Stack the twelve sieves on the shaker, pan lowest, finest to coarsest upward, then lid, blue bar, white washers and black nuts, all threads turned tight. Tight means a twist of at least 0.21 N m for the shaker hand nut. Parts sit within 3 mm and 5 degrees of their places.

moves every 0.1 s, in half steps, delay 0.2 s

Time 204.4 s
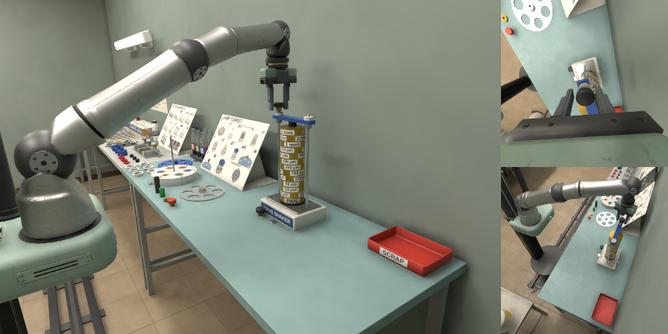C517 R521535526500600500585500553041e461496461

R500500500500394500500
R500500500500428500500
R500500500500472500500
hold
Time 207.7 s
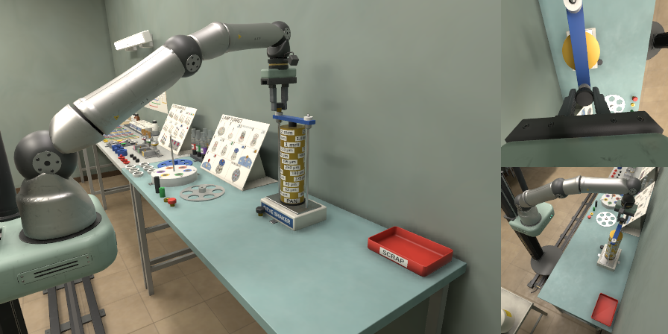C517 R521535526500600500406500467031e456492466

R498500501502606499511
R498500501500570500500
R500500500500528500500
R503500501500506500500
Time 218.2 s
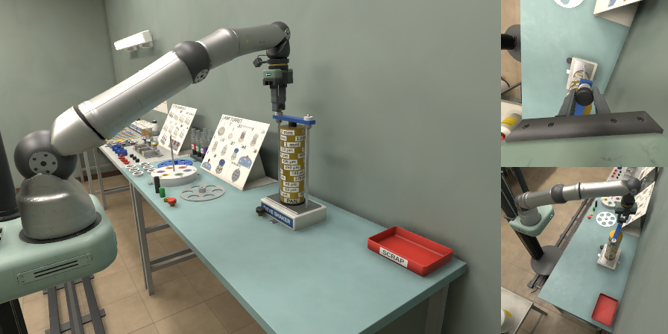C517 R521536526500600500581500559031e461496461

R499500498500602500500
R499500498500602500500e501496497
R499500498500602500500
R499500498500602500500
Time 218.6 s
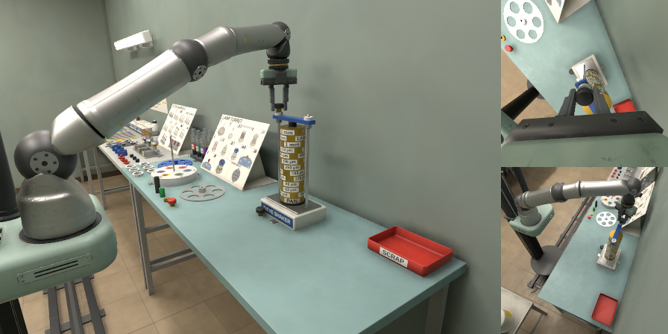C517 R521536526500600500599500486031e460495462

R499500498500600500500
R497500499500600500500
R497500499500602500500
R497500499500602500500
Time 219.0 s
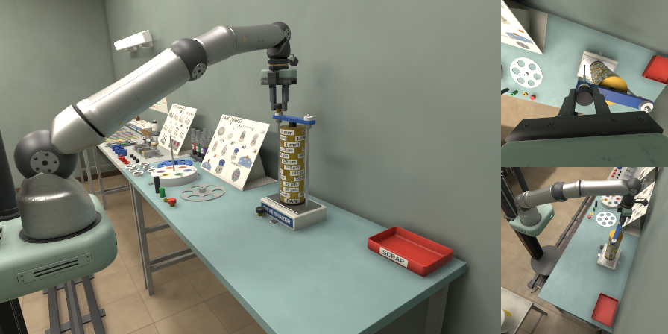C517 R521536526500600500562500421031e459494463

R497500499500602500500
R497500499500602500500
R497500499500602500500e496496498
R497500499500600500500
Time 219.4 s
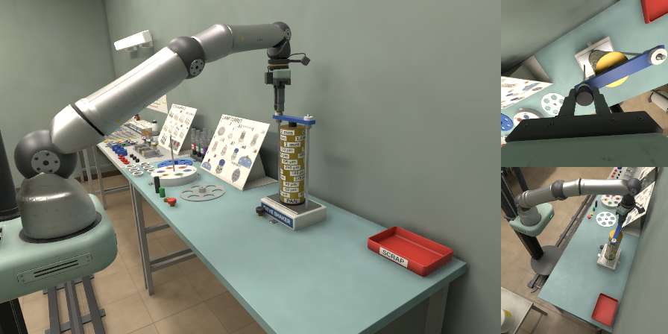C517 R521536526500600500498500400031e458493464

R498500501500600500500
R498500501500602500500
R498500501500602500500
R498500501500600500500
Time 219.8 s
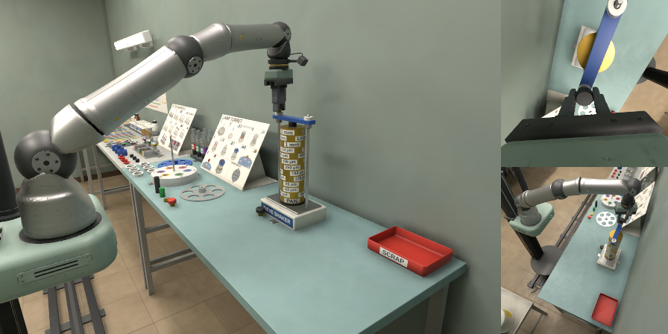C517 R521536526500600500430500429031e457492464

R498500501500582500500
R498500501500560500500
R498500501500536500500
hold
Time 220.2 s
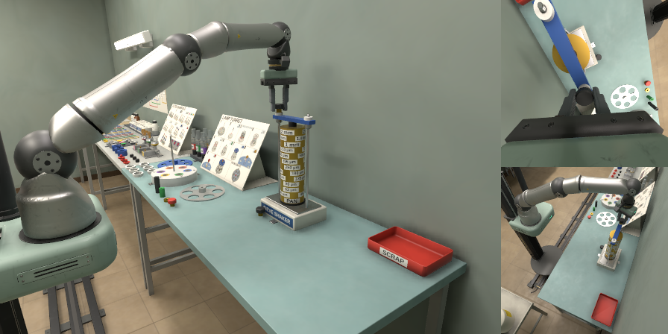C517 R521536526500600500401500487031e455491465

hold
R499500498500522500500
R499500498500540500500
R499500498498546501500
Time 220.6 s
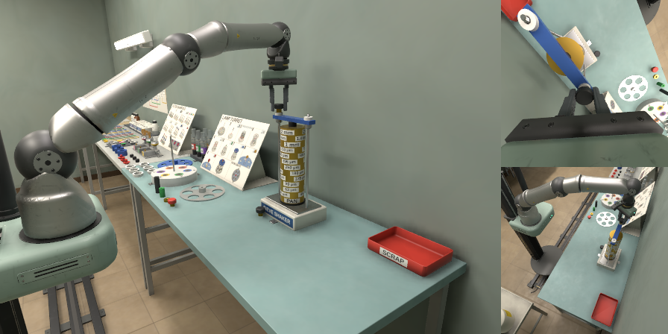C517 R521536527500600500400500499031e455491466

R499500498498548501500
R499500498500550500500e501498497
R499500498500546500500
R499500498500530500500
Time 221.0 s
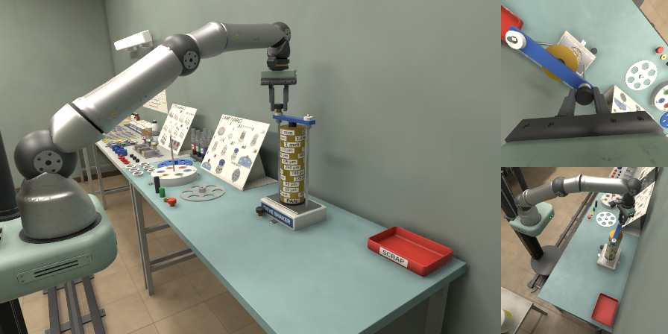C517 R521536526500600500407500536032e455491466

hold
hold
R498500501500502500513
hold
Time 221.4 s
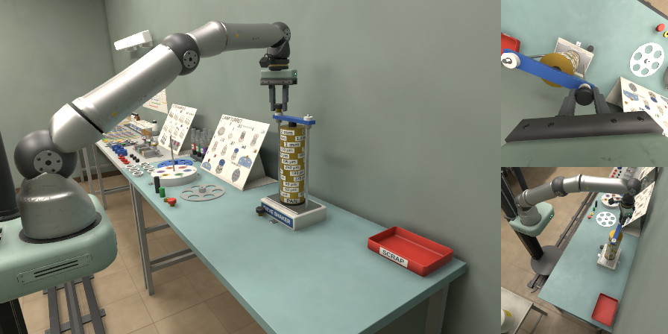C517 R521536526500600500412500547031e455491466

hold
hold
hold
hold
R502478499
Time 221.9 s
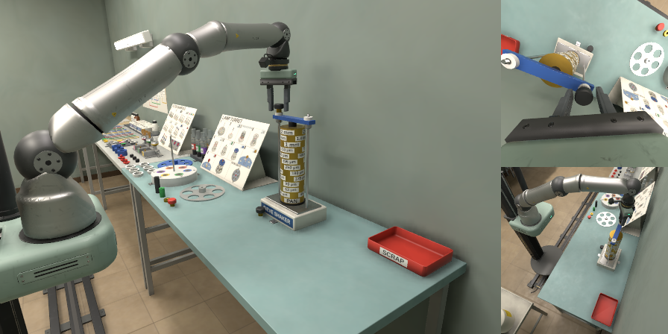C517 R521536526500600500412500548044e455491466

R499454496
R477446480
R450452461
R431472450
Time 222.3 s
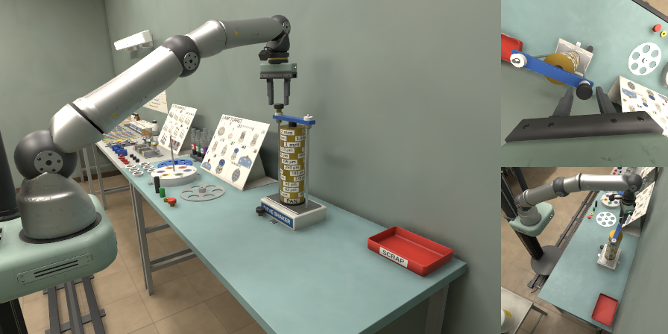C517 R519529525500600500412500548044e453488465

R424504452e437404424
R429530456500496500500e444426434
R438544462500490500500e455448451
R457546476498482501500
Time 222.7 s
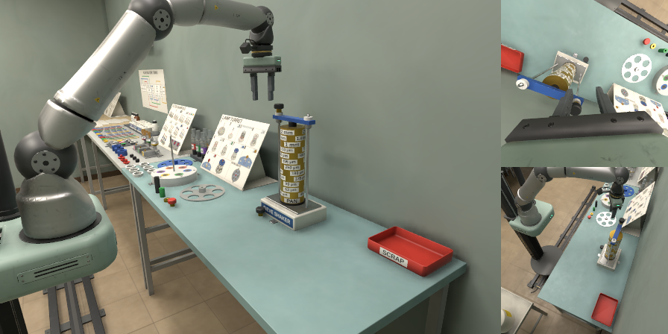C517 R502529513501600500411501546044e440468450

R477536487498470501500
R489530491499464503500
R491532494501464502503
R492534496500464500500
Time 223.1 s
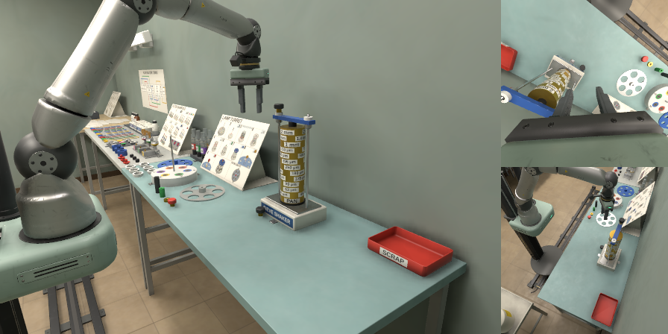C517 R497537510500600500403500525045e437464445

R495534496500464500500
R499538498500464500500
R500540500500464500500
R501542502500464500500
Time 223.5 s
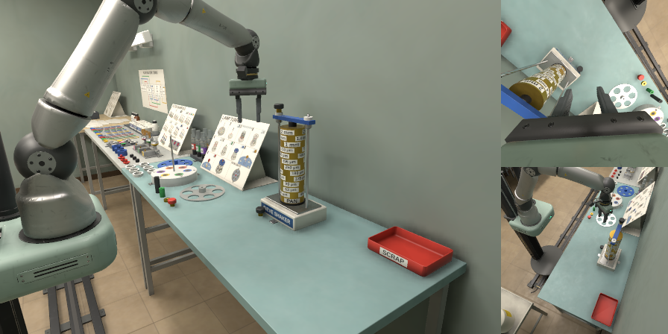C517 R496544509500600500400500501047e438464444

R503542501500464500500
R504542502500464500500
R502542503500464500500e524516496
R504542502500464500500
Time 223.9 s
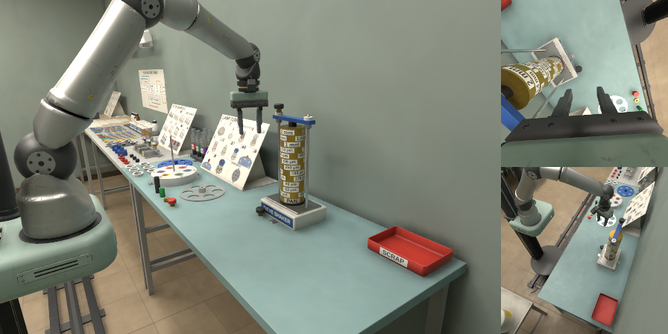C517 R497553510500600500404500473047e442467444

R504540502500464500500
R502540503500464500500
R504542502500464500500
R506542501500464500500
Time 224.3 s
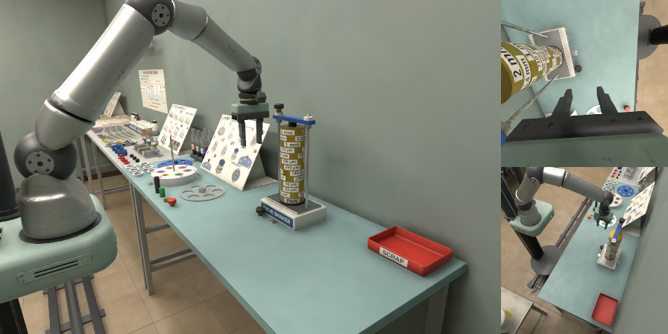C517 R497562511500600500415500448047e447470444

R504540502500464500500
R502540503500464500500
R504542502500462500503
R504542502500464500500e526524495
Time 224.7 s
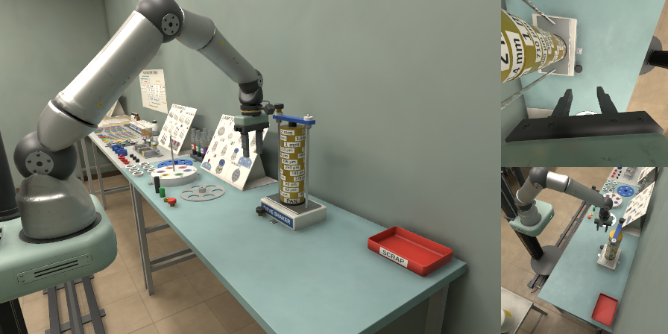C517 R498571511500600500432500426047e451474444

R503540501500464500500
R504540502500464500500
R504540502500464500500
R504542502500464500500
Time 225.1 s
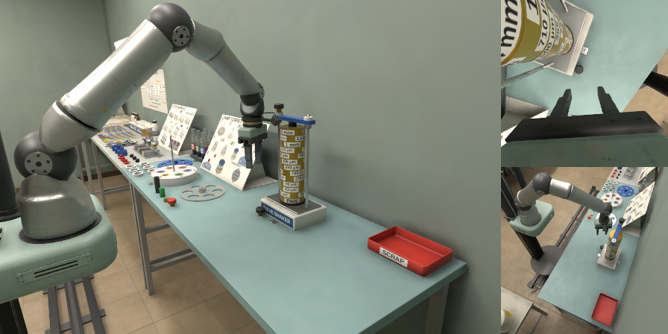C517 R499580511500600500456500410050e457480444

R504540502502464499500
R502542503500464500500
R504540502500464500500
R505542504500464500500e525532498
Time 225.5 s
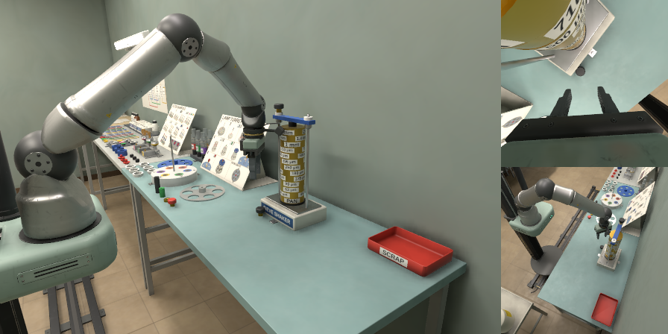C517 R500591512500600500485500401050e461485444

R504540502500464500500
R504540502500464500500
R504540502500464500500
R504542502500464500500
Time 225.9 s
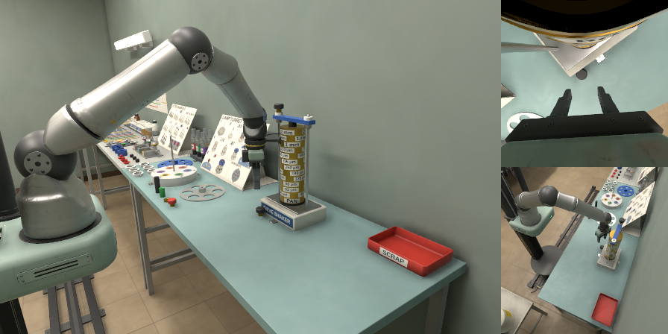C517 R501599513500600500510500400050e466492444

R504542502500464500500
R504540502500464500500
R504538502500466500503
R503532501502472499500
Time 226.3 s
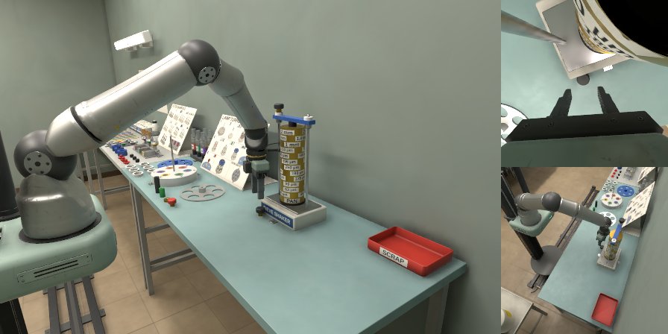C517 R502608513500600500537500407050e470499445

R501524502502480499500e512522497
R501514502500488500500
hold
hold
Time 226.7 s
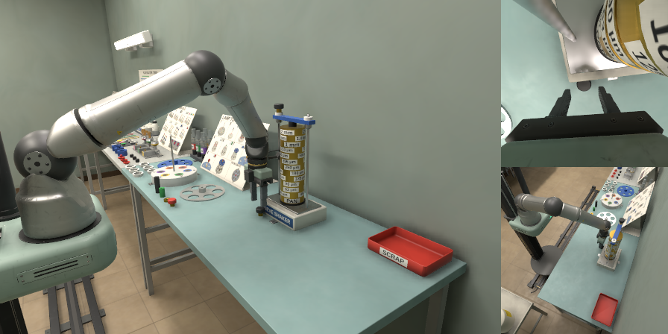C517 R502613513500600500552500414053e472503445

hold
hold
R503514501
R504528502
R505534504
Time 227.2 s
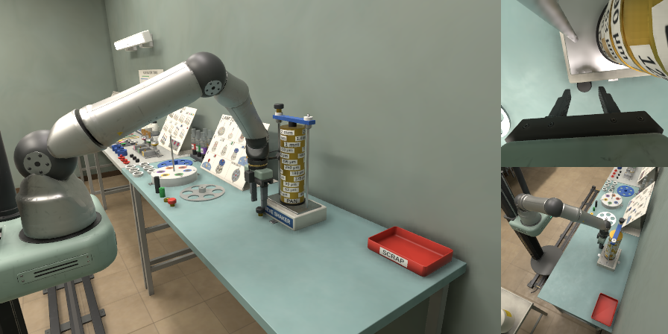C517 R502614513500600500552500414053e472504445

R504532502500500500487
R503530501
R502526499
R500514500
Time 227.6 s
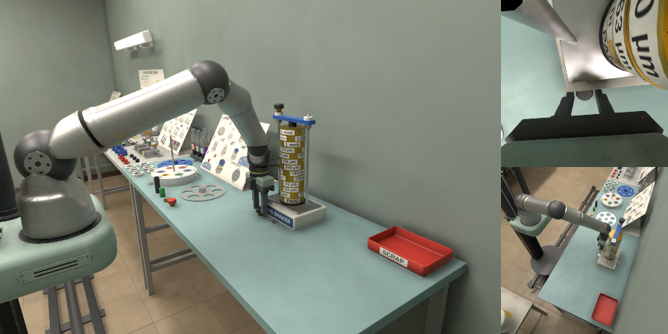C517 R503622514500600500552500414040e474509448

hold
hold
R500500500500500500460
hold
hold
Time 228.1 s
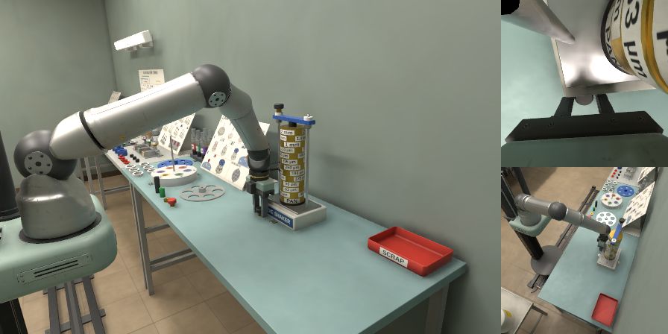C517 R503623514500600500552500414040e474510448

hold
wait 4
R497478495
R494456487
R498436465e489450459
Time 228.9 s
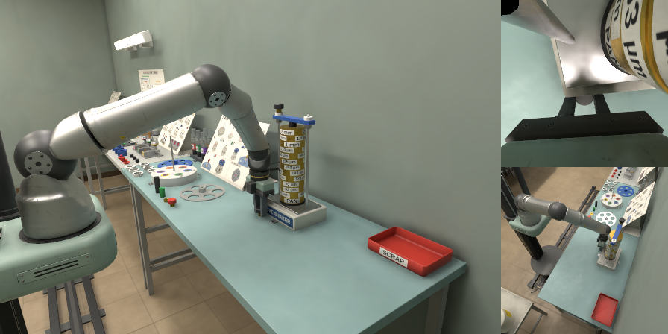C517 R503622513500600500552500414031e474509447

R508428444e489444440
R524440421e491452429
R538464409e497470427
R549484404e501486430
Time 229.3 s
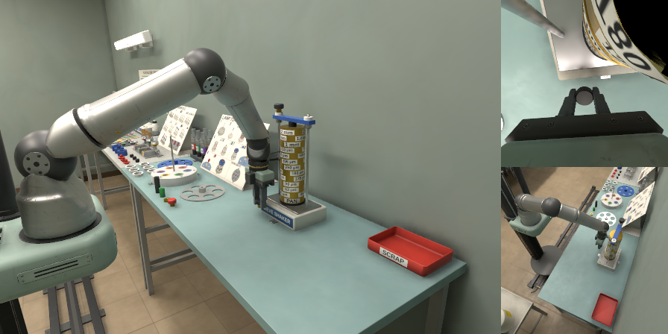C517 R505608502500600500552500414031e471497436

R554494404e503496433
R554500404e503502436
R554500404e502504438
R552496405e500506440
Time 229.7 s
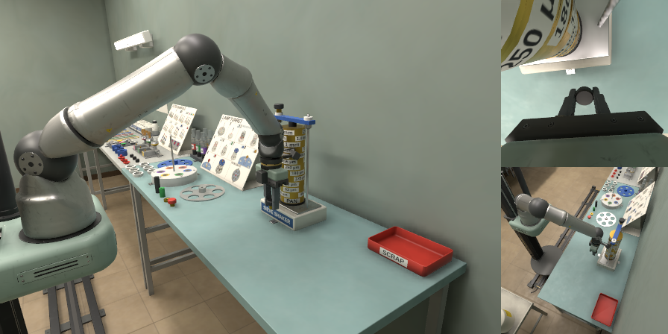C517 R515606484500600500552500414031e472496421

R551490408e498506443
R549466419499496498500
R542438441499492498500
R525412476500490500500
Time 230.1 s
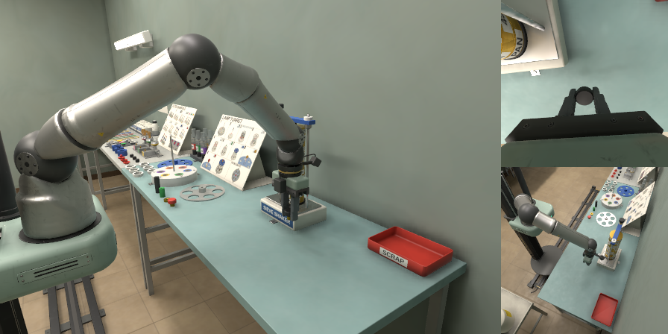C517 R526604463500600500552500415031e471496409

R505402511500486500500
R493398533500484500500e477462508
R489400541498486501500e480468513
R488400544498488501500e479468519
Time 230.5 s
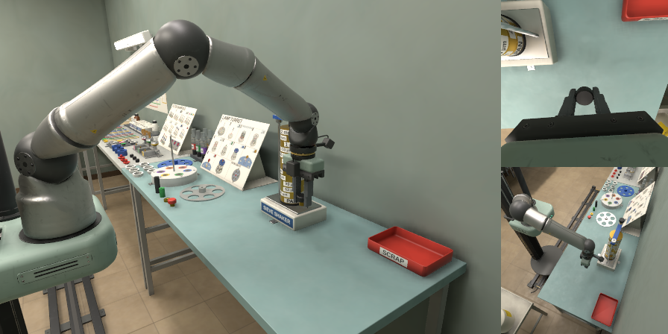C517 R530585460501600500560500420031e466488407

R485400546500488500500
R487400545500486500500
R488402544500486500500
R490404546500488500500
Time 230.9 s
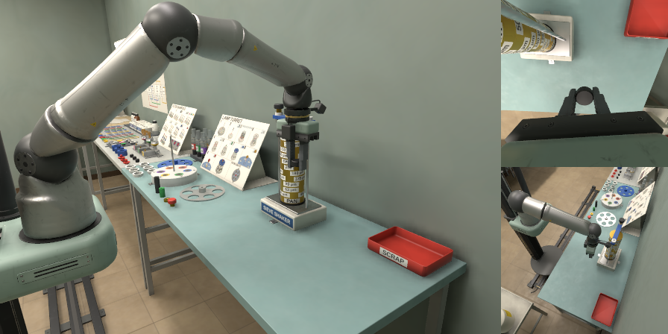C517 R527559471500600500569499427031e461481412

R492404546500488500500e494490531
R504406553500486500500
R522416558500486500500
R541436561500490500500
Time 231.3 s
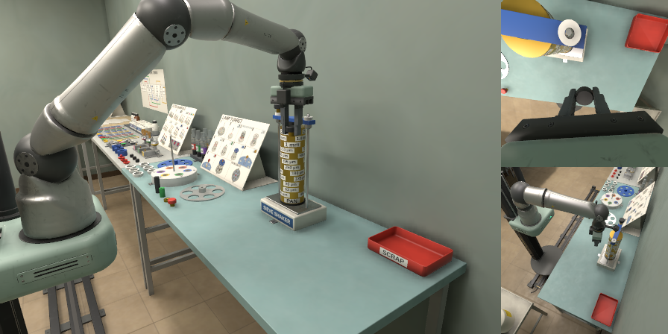C517 R526541480501600500575499433031e460479420

R558460558
R557484546
R543502532
R526512517
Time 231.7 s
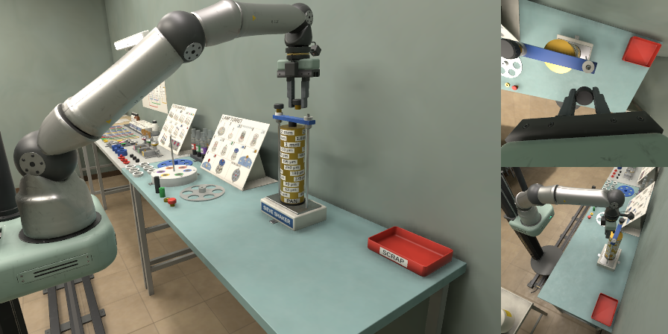C517 R535528492500600500578500438031e466490440

R513520506
R506516501
hold
hold
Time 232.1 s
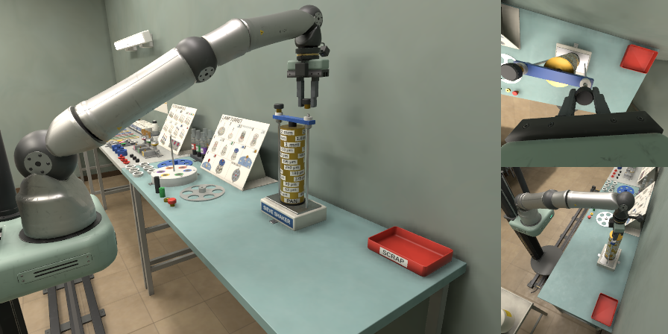C517 R540531496501600500578499438031e468495446

hold
hold
R500506500
R500510500
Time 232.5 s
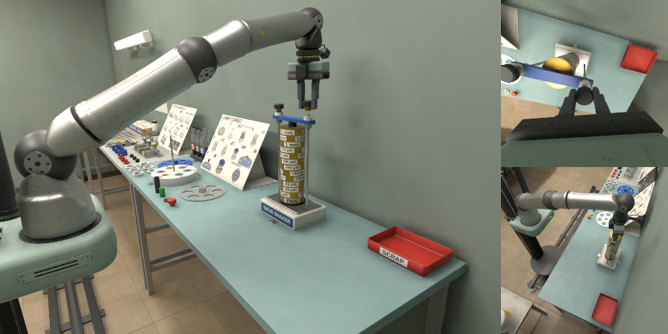C517 R540531496501600500578499438031e468495446

R501510502
R501508502
R500508500
R499508498
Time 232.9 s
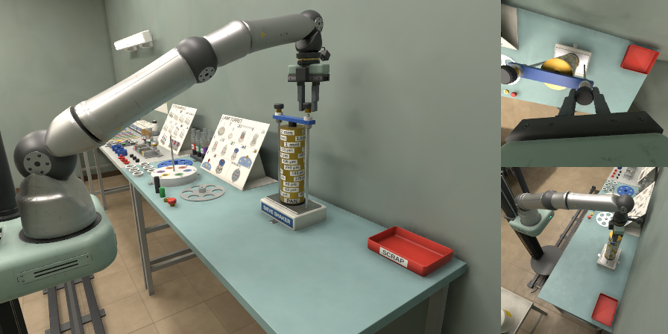C517 R540533496501600500578499438031e468495445

hold
hold
hold
R497506502499542503500
R497506502501586502500
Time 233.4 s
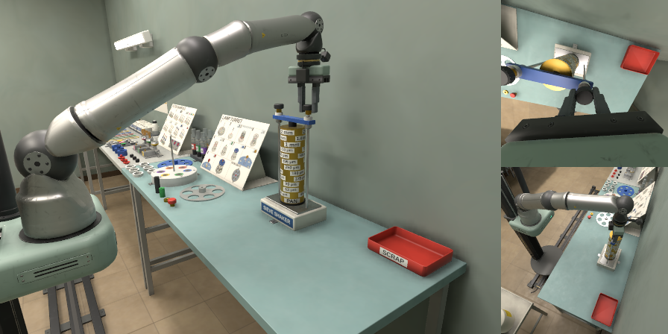C517 R540534496501600500578499438031e468495444

R497506502500602500500e500498500
R497506502501604502500
R498506504501604502500
R498504504501606502500
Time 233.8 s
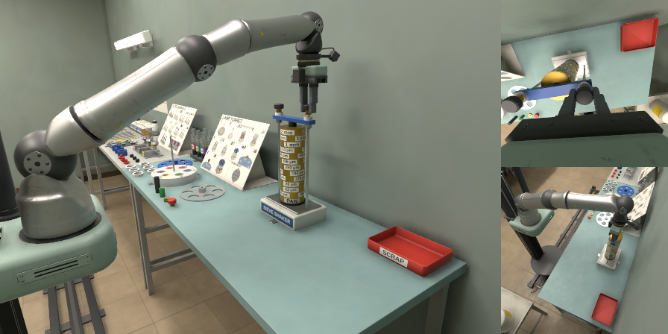C517 R540534496501600500520500402031e467495445

R498504504501606502500
R498504504501604502500
R498504504501604502500
R498504504501604502500e500498500
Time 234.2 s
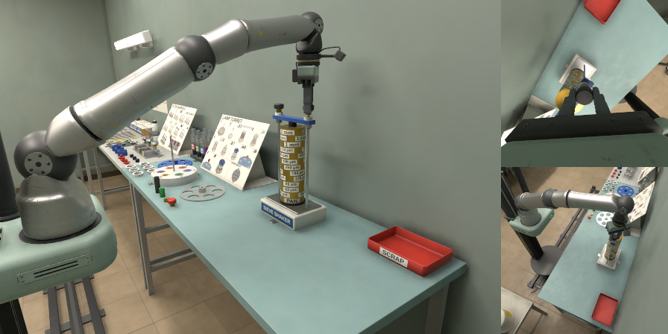C517 R540534496501600500453500412031e466494447

R501504504500604500500
R501504504502606499500
R501504504502606499500
R501504504500604500500
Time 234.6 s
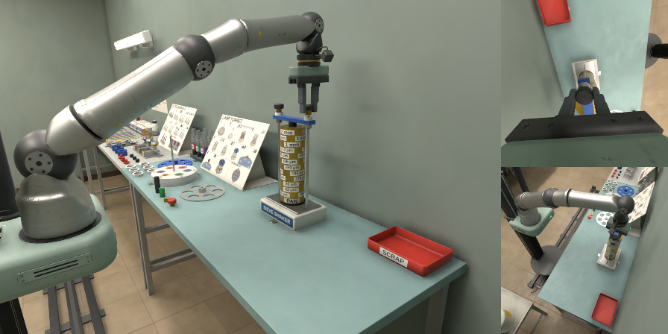C517 R540534496500600499404500471031e466494448

R501504504502604499500
R501504502502598499500
R501504502500562500500
R499504503500522500500
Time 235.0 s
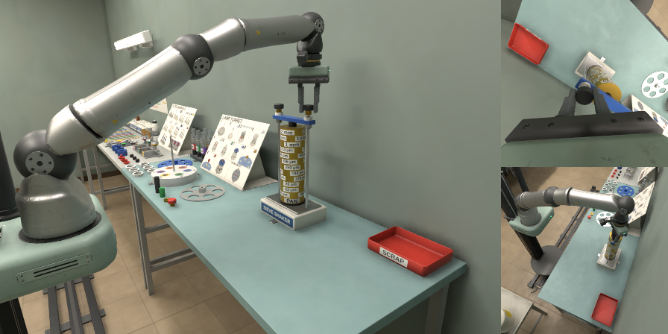C517 R541534496500600500412500547031e465493450

hold
hold
R500500500
hold
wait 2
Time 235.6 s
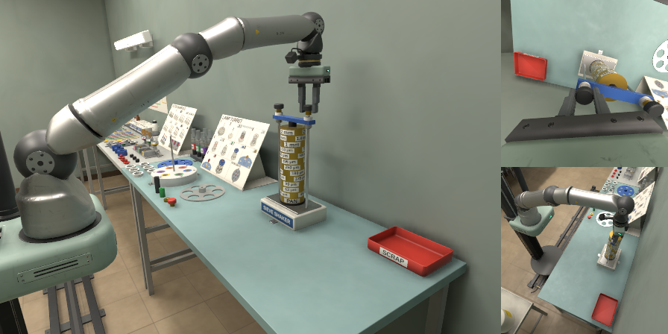C517 R541534496500600500421500562031e465493450

R500500500500500500511
hold
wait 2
R501500502500484500500
R499502503500440500500
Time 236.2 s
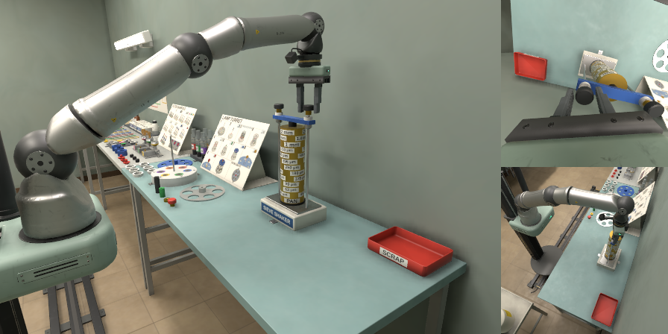C517 R541534496500600500421500562042e465493450

R499502503500406500500
R499500498500394500500
R499500498500390500500
R501498497500390500500
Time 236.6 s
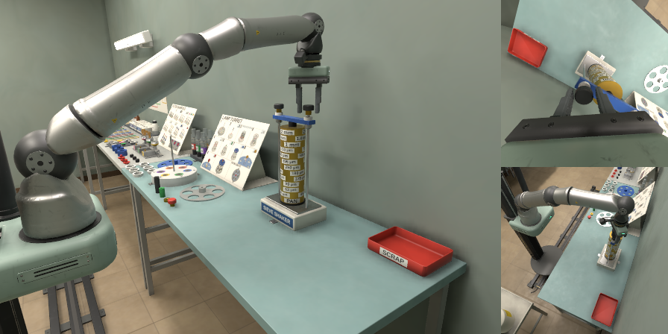C517 R540534496500600500401500517042e465493449

R500498500500390500500
R500500500500390500500e506506491
R499500498500390500500
R499500498500390500500
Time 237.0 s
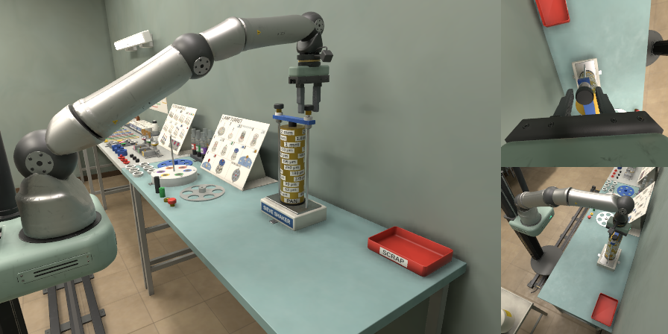C517 R540534496500600500429500430042e466493448

R498500501498392501500
R500500500498390501500
R500500500500390500500
R499498498500392500500e504504488
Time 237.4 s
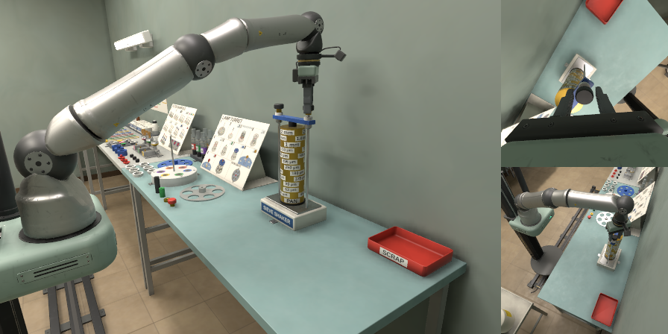C517 R540534496500600500493500400042e467495447

R500498500500392500500
R502502499500390500500
R500500500500390500500
R498500501500390500500
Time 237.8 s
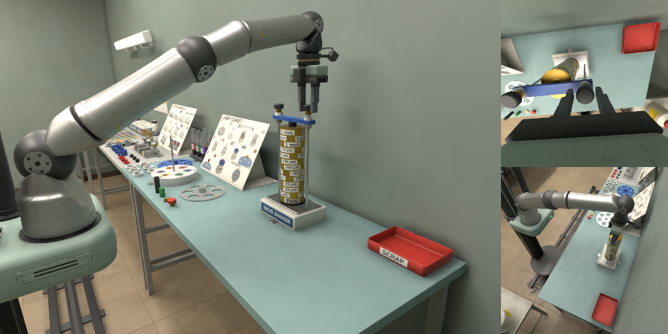C517 R540534496500600500569500427042e468495446

R499502503500390500500
R499500498500390500500
R499498498500390500500e506508494
R502500499499390498500
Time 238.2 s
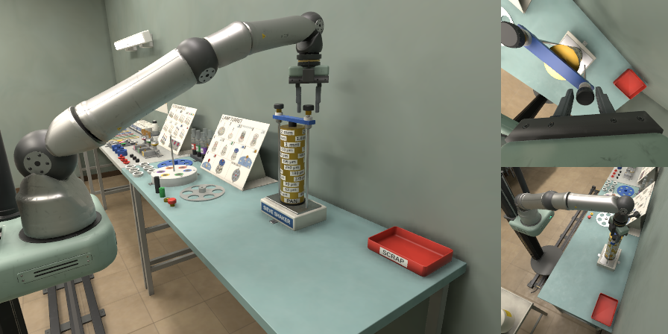C517 R540534496500600500600500503042e468496445

R503500501500390500500
R500500500500390500500
R498502501500392500500
R500500500500392500500
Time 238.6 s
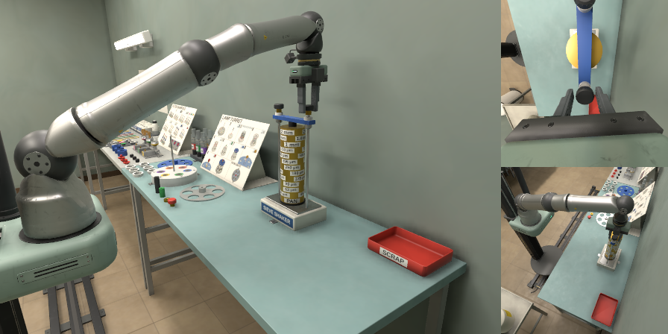C517 R540533496500600500565500576042e469497445

R500500500500390500500
R500500500500390500500e506508494
R500498500500406500500
R501500502500450500500
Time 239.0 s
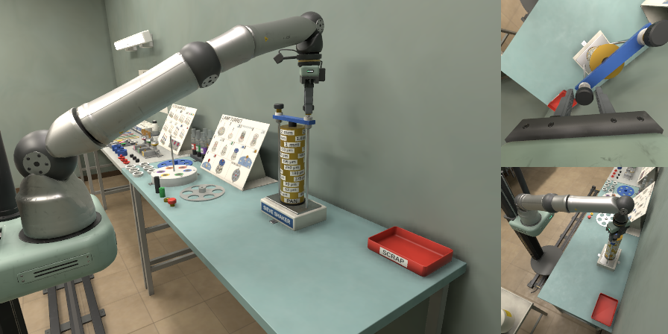C517 R540534496500600500488500599042e470498444

R500502500500486500500
hold
hold
R501500502500500500460
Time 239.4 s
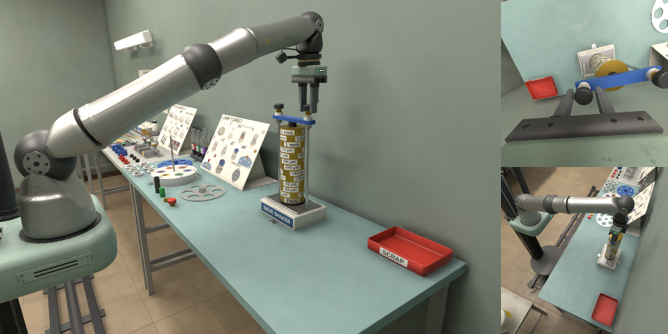C517 R540534496500600500457500590042e470499444

hold
R500500500
hold
R500500500500518500500
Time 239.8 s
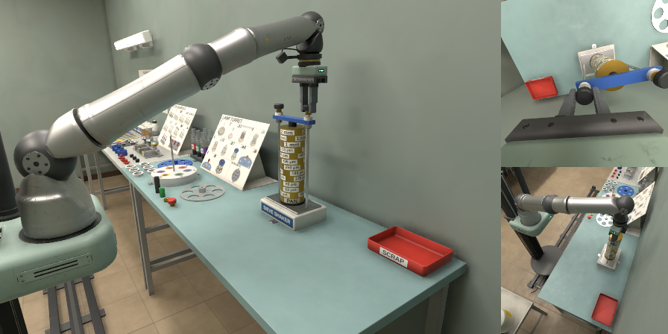C517 R540534496500600500457500590031e470499444

R500500500500560500500
R500500500500594500500
R500500500500608500500
R500500500500610500500
